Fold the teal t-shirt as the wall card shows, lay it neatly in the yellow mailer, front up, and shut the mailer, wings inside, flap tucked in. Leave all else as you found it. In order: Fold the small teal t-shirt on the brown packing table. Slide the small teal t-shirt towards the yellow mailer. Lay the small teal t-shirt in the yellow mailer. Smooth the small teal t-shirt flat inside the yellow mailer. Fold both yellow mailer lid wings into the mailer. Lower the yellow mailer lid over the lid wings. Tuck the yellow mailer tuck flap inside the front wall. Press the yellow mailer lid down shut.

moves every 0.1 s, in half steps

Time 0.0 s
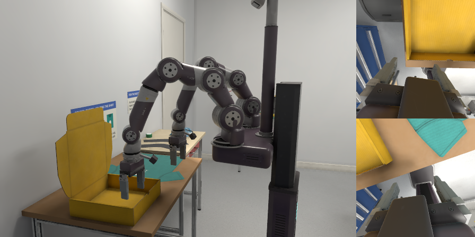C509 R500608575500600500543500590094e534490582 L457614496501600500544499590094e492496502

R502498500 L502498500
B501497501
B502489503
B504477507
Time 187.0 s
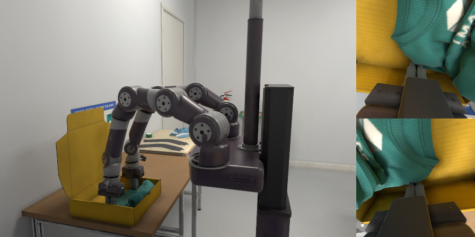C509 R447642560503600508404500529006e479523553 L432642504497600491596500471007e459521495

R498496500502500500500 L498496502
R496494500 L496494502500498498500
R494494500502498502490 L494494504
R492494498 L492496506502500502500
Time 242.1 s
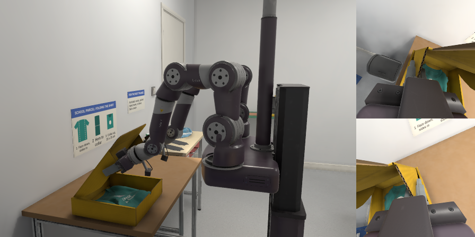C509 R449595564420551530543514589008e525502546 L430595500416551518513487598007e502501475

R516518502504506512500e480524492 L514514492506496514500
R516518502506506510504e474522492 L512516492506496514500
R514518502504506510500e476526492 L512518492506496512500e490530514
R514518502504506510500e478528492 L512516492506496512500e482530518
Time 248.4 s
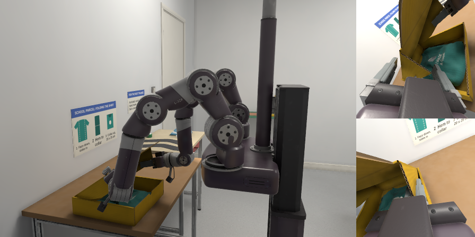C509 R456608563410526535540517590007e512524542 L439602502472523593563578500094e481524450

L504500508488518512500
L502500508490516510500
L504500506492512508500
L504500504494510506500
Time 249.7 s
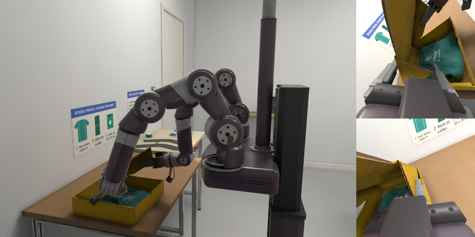C509 R456608563410526535540517590007e512524542 L440603504485530594554582482086e479523451

L502498500500500500496
hold
L502498502500500502496
hold
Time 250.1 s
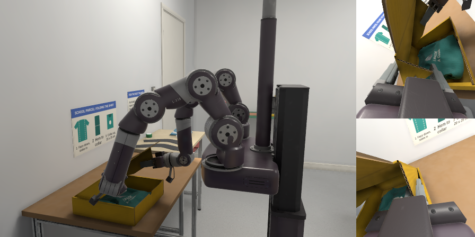C509 R456608563410526535540517590007e512524542 L439603504485530594554582482078e479523451

L502498500500500500496
hold
L502498500500500500496
hold
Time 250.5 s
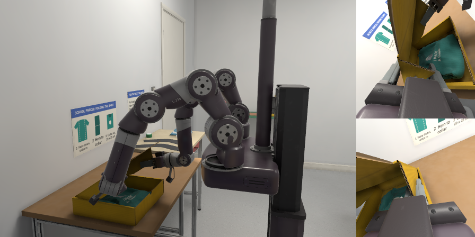C509 R456608563410526535540517590007e512524542 L439602504485530594554582482070e479523451

R502498500500502502500 L504500500500500500497
hold
hold
hold
R500496502 L502498500500500500496
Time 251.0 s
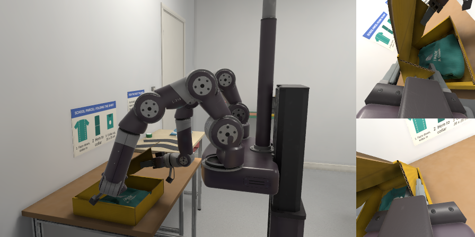C509 R456608563410526536541517590007e512524542 L439603504485530594554582482069e479523451

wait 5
R502498502500502502514
hold
hold
hold
hold
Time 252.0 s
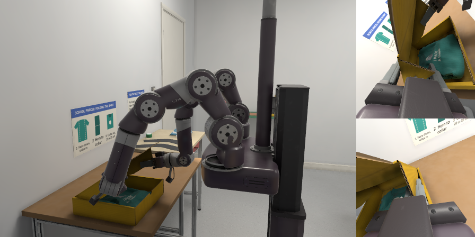C509 R456608563410526536541517590007e512524542 L439602504484530594554582483069e479523451

hold
hold
hold
R502498498500500500519
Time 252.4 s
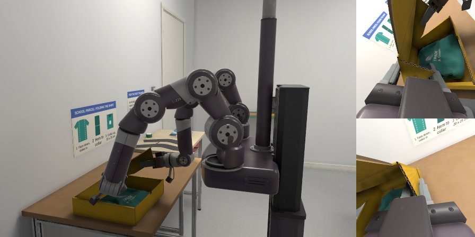C509 R456608563410525536541518590021e512524542 L439602504484530594554582482069e479523451

hold
hold
hold
R502498502500500500505
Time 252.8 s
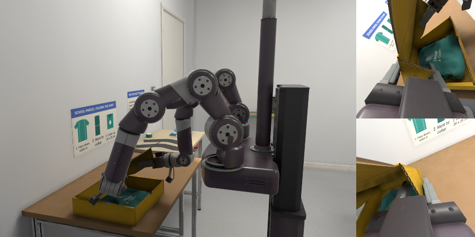C509 R456607563410525536541518590045e512524542 L439603504484530594554582482069e479523451

R504496502502498500500
R506494504502498500509
R506494504502498500500
R508496504502496498511
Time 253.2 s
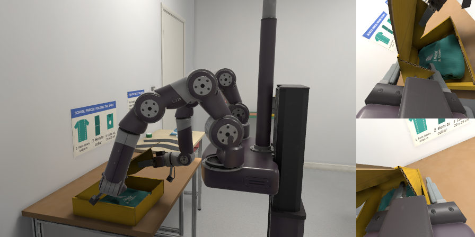C509 R457607564410525535539516591065e513524543 L439603504485530594554582482069e479523451

R508496506502496498500
R508494506502494498508
R510496506504490496500
R514500506506486494506
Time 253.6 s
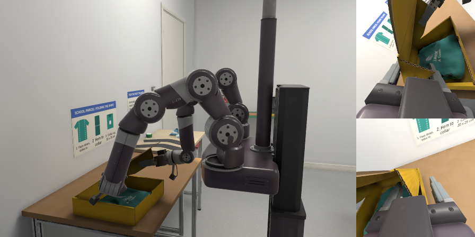C509 R458606565408527530534513593079e514522546 L439602504485530594554582482069e479523451

R514504504508482492500
R514506504510478492506
R516508504510476490500
R520508504512476490507
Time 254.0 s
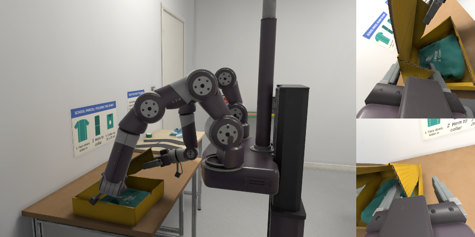C509 R461608565407532517519504598092e515521554 L439602504485530594554582482069e479523451

R520506506512474490500
R518506508512474488500
R518504512512474488500
R520502514512472488500
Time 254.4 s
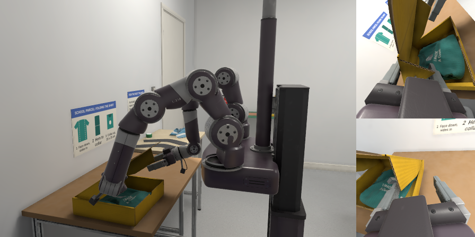C509 R465609567408539502499494600092e519518565 L439602504485530594554582482069e479523451

R522500518512470488500
R524498522512470488500
R524498524512472486500
R520498524514472486500
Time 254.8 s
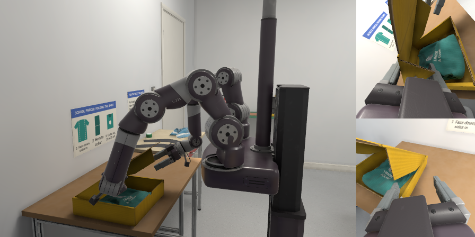C509 R470609572413548486476486596092e525514575 L439602504485530594554582482069e479523451

R516496522514472488500
R510490520512472488497
R506478518512472488500
R500466518512472488495
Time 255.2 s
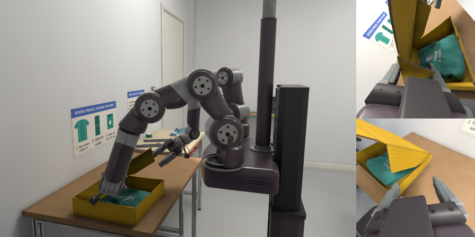C509 R472606576422557473455480587085e528507580 L439602504485530594554582482069e479523451

R496456518512474488495
R492450514512474488494
R490446508512474488500
R486444502512474488496
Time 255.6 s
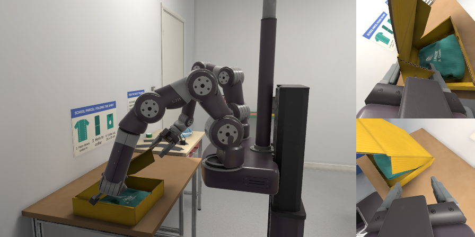C509 R470596579434567465437477574075e530496579 L439602504485530594554582482069e479523451

R482444496510476490500
R478442488508476490495
R476440480510476490500
R476444476510476490495
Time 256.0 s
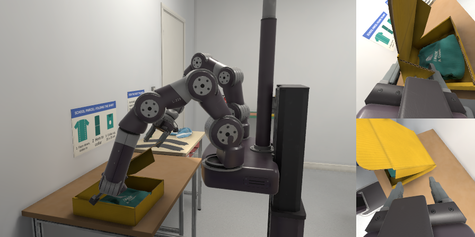C509 R465584576447575460423477560065e529486574 L439602504485530594554582482069e479523451

R480450472510476490500
R486458466508480492500
R490468458506484494500
R490472448504486494496
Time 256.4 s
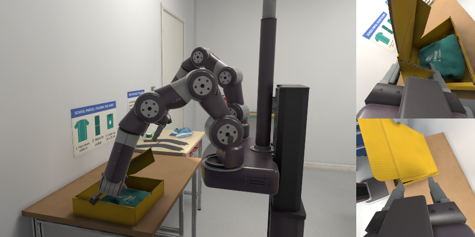C509 R462576569458580458414479547061e528481568 L439602504485530594554582482069e479523451

R489474440504486496500
R489478434506486496500
R489482432506486494500
R489486434504486494497
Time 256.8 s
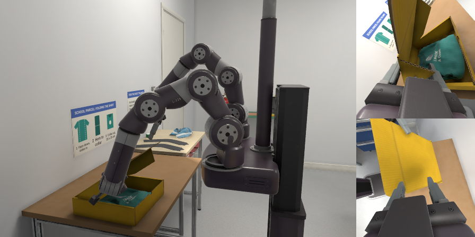C509 R459572554466584458409481537058e528478560 L439602504485530594554582482069e479523451

R489490436502488496500
R491496440502492498500
R493498444
R494498448
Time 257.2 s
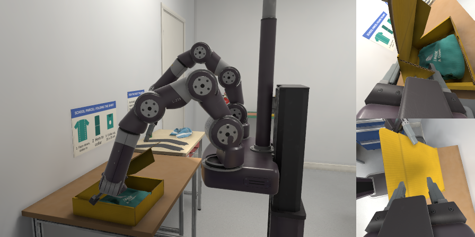C509 R457571542469585458407482532058e526477554 L439603504485530594554582482069e479523451

R496498452
R498498456
R498498460
R500498466
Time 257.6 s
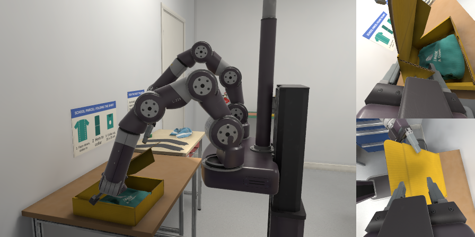C509 R456571532469585458407482532058e526477550 L439603504485530594554582482069e479523451

R502498470
R502498474
R500498478
R500498482
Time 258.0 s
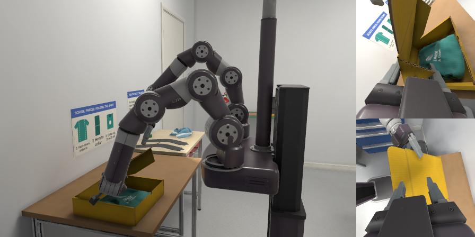C509 R455571527469585458407482532058e526476548 L439603504485530594554582482069e479523451

R502498486
R502498492
R502498496
hold
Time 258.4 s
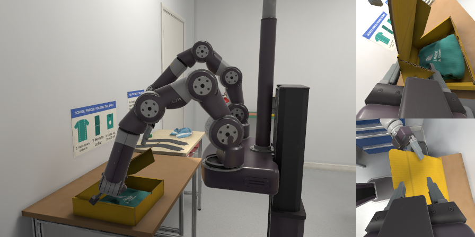C509 R455571525469585458407482532058e526476547 L439603504485530594554582482069e479523451

hold
hold
hold
R504498502
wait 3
R500500494 L502498500500500500492
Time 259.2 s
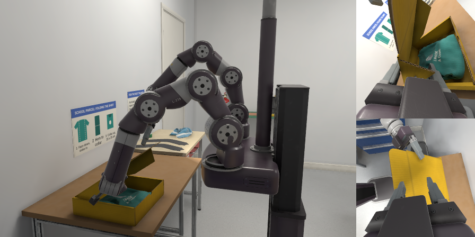C509 R455571525469585458407482532058e526476547 L439603504485530594554582482069e479523451

R498502486500500500503
R498502478
R496504474
R496504472
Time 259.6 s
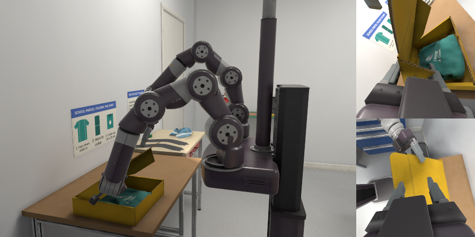C509 R454572521469585458407482532061e525477545 L439602504485530594554582482069e479523451

R496504472500500502503
R496502472
R496502472
R494504472
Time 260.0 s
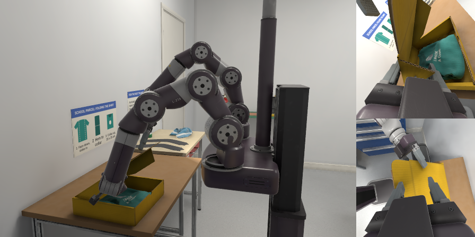C509 R453573515469585458407481532064e523478542 L439602504485530594554582482069e479523451

R496506474
R504510482 L504500500
R512516492500500502503 L504502500502500502500
R514516496 L504504500
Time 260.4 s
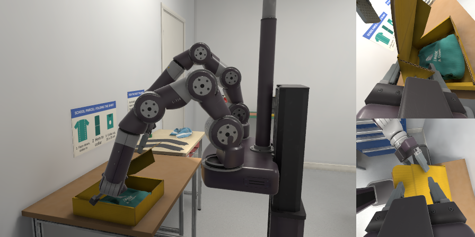C509 R453576511468585458407481532065e522479540 L440603504484530594553583483069e479524451

R514516498500498502500 L504502500500500502500
R514514498502498504500 L504502500500500502500
R512516500 L502502500
R510518500502500502500 L502500500500500500500
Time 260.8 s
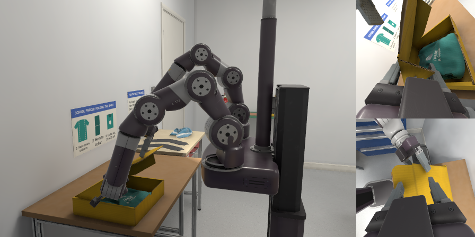C509 R455579510466584458407478531067e522480540 L440604504484528594551584483069e479525451

R510518500 L502500500500500500500
R510518500502500502500 L504500500500498500500
R508518500 L504500500500498500500
R508520500502500502500 L504502500500500500500
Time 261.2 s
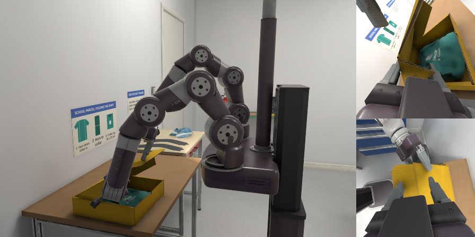C509 R456582510465584459408477531067e522482540 L440605504483527595549586484069e479526451

R508520500502500504500 L504502500
R508520500 L504500500500500498500
R508520500502500504500 L504500500500500498500
R508520500 L504500500500500498500
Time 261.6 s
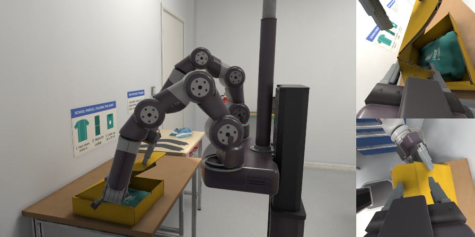C509 R457586509463584459408475532067e523484539 L441606504482526595547587485069e479528450

R508520500502500504500 L504500500500500500500
R508520500 L504502500
R508518500502498502500 L504502500
R508520500502498502500 L504502500500500498500
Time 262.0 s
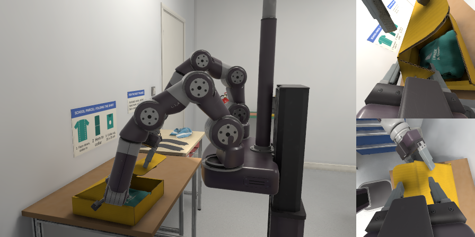C509 R458589509462583459409473531067e523486539 L441607504481525595545588486069e479529450

R508522500502500502500
R506520500502500502500 L504500500498500498500
R506520502502500502500 L504500500
R504520502502500504500 L502500500500500496500
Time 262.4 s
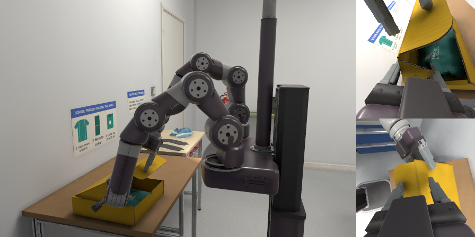C509 R458592509460583460409472531067e523489539 L442608504481524595543589486069e479530450

R502520502 L502502500500500496500
R502518502502500502500 L504502500498500498500
R500516504502500502500 L504500500498500498500
R498516504502500504500 L504500500500500498500
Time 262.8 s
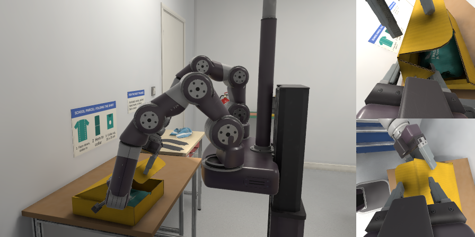C509 R458595509459582461410470531067e523492538 L442609504481523595542590486069e479531450

R498516504 L504502500500500498500
R498514504502500502500 L504502500
R496514504502500502500 L504502500498500498500
R496514506502500504500 L504500500500500500500
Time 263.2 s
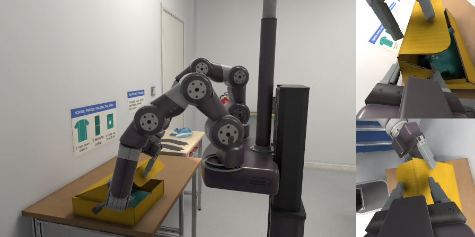C509 R457598509458582461410468530067e522495538 L442610503480523595541590487069e479532450

R496510506 L504500502
R498508504 L504500500
R498508504502500502500
L504498500
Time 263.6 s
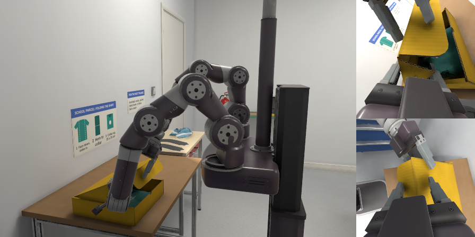C509 R457599509457581461410467530067e522496538 L442610503480522595540591488069e479533450

R498506504 L504498500498500500500
hold
hold
R500500502502500504500
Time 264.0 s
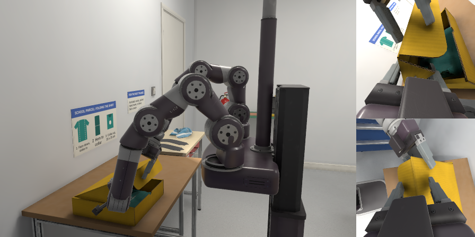C509 R456600510457582461410467530067e522497538 L442611503480522595540591488069e479533450

hold
hold
R502500502
R504498502
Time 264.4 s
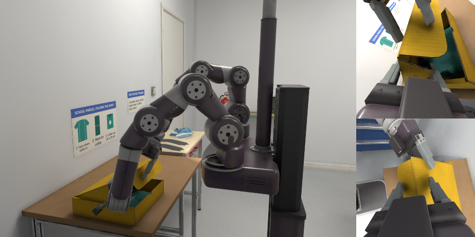C509 R457600510456581462411466530067e523497538 L442610503480522595540591488069e479533450

R508498500
R510496500
R512496498
R512496498
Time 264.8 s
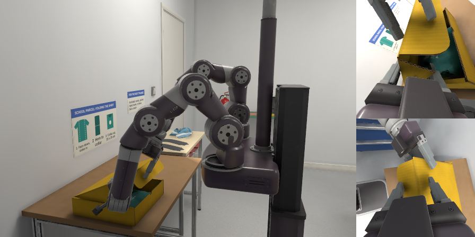C509 R458599509456581462411466530067e525496538 L442611503480522595540591488069e479533450

R512494498
R512494498502502500500
R510496498
R508496498
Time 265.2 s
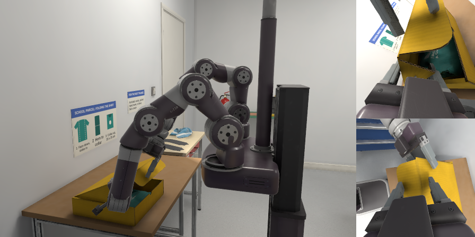C509 R460598508456582463411466531067e527495538 L442610503480522595540591488069e479533450

hold
hold
hold
L504498500500502498510
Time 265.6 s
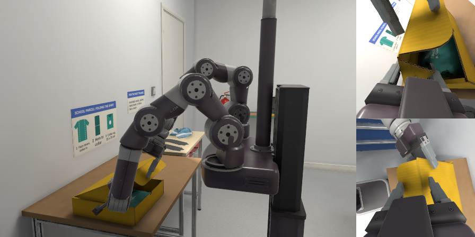C509 R461598508456582463411466530067e527495538 L442610503480522595540591488069e479533450

L504498500500502498507
L502498502498500500500
hold
L502500500500500500506
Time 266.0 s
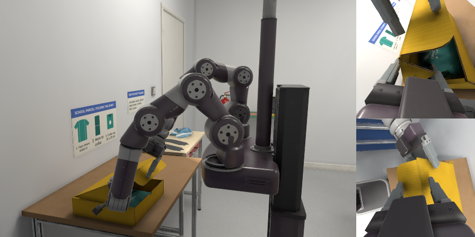C509 R461598508456582463411466530067e527495538 L442610504480523595541590487076e479533450

L502500500
hold
hold
L504496498
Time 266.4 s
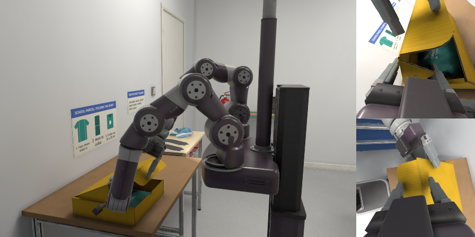C509 R461598508456582463411466530067e527495538 L442611503480522595541590487082e479533450

L504496496
L504496492
L504496488
L506496484
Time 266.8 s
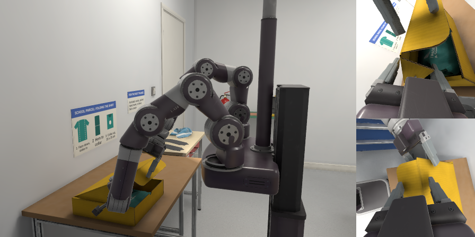C509 R461598508456582463411466530067e527495538 L443610501480522595541590487082e479533448

L506494482
L506492480
L508492476
L508492474
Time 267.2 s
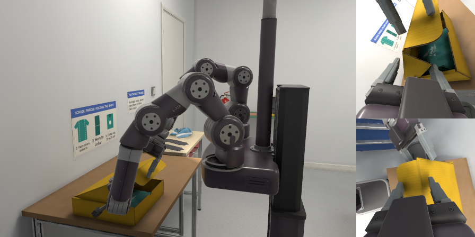C509 R461598508456582463411466530067e527495538 L444609496480522595541590488082e480532445

L510490470
L508488470498502502500
L504488470496502502500
L498484476492504506493
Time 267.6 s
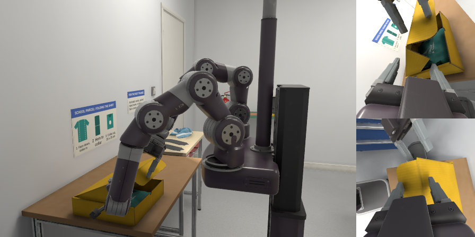C509 R461598508456582463411466530067e527495538 L445607489481524595540591485082e481529441

L488478482486506510500
L476472486482508514500
L470470490482510514494
L464470494482510514500
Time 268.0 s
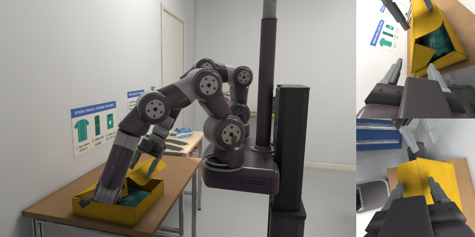C509 R461598508456582463411466530067e527495538 L439601486484534593529591472069e482522441

L462474498482508514494
L462480504482510516500
L464490510480510516492
L466498516478510518500
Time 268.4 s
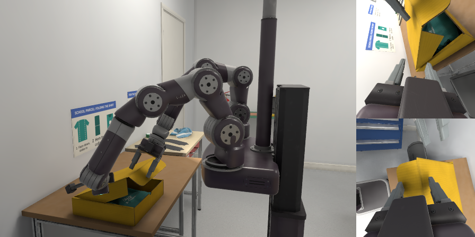C509 R461598508456582463411466530067e527495538 L430598487486546588516589457055e481518443

L464500526476510520492
L466502536474512520500
L464502544474512520493
L466502548474512520500
